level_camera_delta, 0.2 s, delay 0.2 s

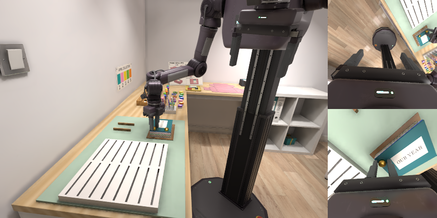R -40 399 772, 0 100 1, 66 -1 75, 28. L 228 44 422, 6 98 17, -61 -10 78, 110. Base. Camera 465, 1 36 93, 100 -3 0

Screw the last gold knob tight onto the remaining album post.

R500501500500471500472 L500500500 B500500500
